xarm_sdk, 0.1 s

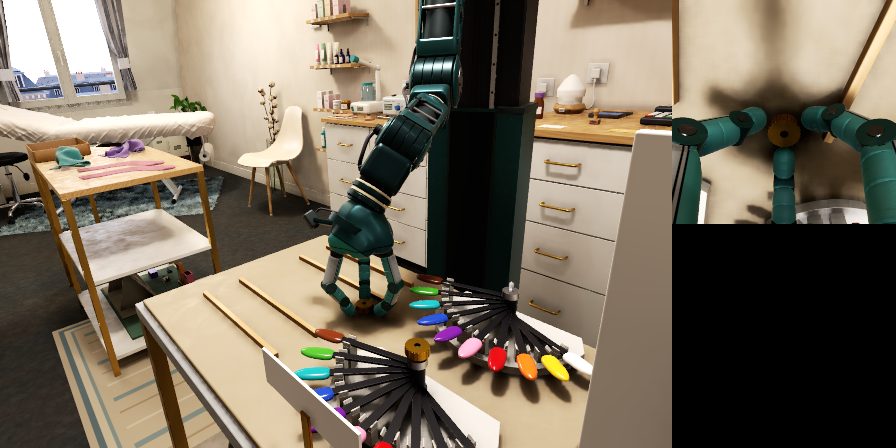R 486 76 30, 0 0 -100, -90 43 0, 34, tips 0 -25 152, 22 13 153, -22 13 153. Base. Camera 942 424 377, -71 -61 -35, -63 77 -6
arm.set_servo_cartesian([485.7, 75.5, 29.9, -179.9, -0.1, -115.5])
arm.set_gripper_position(195)
arm.move_thumb(0.0, -25.1, 152.3)
arm.move_index(21.8, 12.6, 152.7)
arm.move_middle(-22.2, 12.8, 152.9)
base.move(0.0, 0.0, 0.0)

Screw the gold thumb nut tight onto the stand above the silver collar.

arm.set_servo_cartesian([485.7, 75.5, 30.0, -179.9, -0.1, -115.5])
arm.set_gripper_position(143)
arm.move_thumb(0.0, -21.0, 152.3)
arm.move_index(17.4, 9.9, 152.6)
arm.move_middle(-17.9, 10.2, 152.9)
